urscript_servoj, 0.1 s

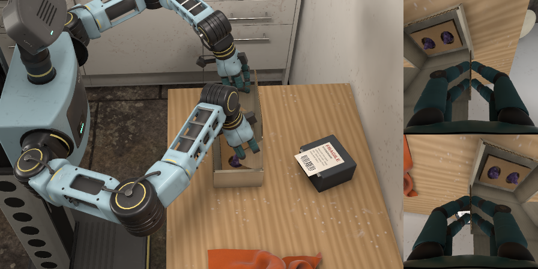R joints 106 36 -93 96 -92 82 135, 550 -109 979, 34 7 -94, -26 96 -2, 0, tips 19 -7 131, 19 7 131, -19 7 130, -19 -7 131. L joints 100 35 -85 96 -97 87 136, 550 107 978, 34 -7 -94, 25 97 2, 0, tips 19 7 131, 19 -8 131, -19 -7 131, -19 7 131. Torso joints 597. Base. Camera 421 -910 2039, 1 63 -78, 100 -3 -1
servoj([1.8566, 0.6278, -1.6151, 1.6787, -1.5981, 1.4301, 2.3631]) # right
rq_move(255) # right
set_thumb([0.019, -0.007, 0.131]) # right
set_index([0.019, 0.007, 0.131]) # right
set_middle([-0.019, 0.007, 0.130]) # right
set_ring([-0.019, -0.007, 0.131]) # right
servoj([1.7431, 0.6178, -1.4771, 1.6776, -1.6861, 1.5154, 2.3733]) # left
rq_move(255) # left
set_thumb([0.019, 0.007, 0.131]) # left
set_index([0.019, -0.008, 0.131]) # left
set_middle([-0.019, -0.007, 0.131]) # left
set_ring([-0.019, 0.007, 0.131]) # left
set_torso([0.597])
set_base([0.000, 0.000, 0.0000])

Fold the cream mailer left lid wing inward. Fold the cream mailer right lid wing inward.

servoj([1.8717, 0.6302, -1.6472, 1.8116, -1.7248, 1.4182, 2.7094]) # right
set_thumb([0.019, 0.002, 0.127]) # right
set_index([0.019, -0.005, 0.125]) # right
set_middle([-0.019, -0.004, 0.124]) # right
set_ring([-0.019, 0.005, 0.125]) # right
servoj([1.7483, 0.6164, -1.5065, 1.8038, -1.8063, 1.5162, 2.7064]) # left
set_thumb([0.019, -0.001, 0.128]) # left
set_index([0.019, 0.004, 0.125]) # left
set_middle([-0.019, 0.005, 0.125]) # left
set_ring([-0.019, -0.005, 0.125]) # left
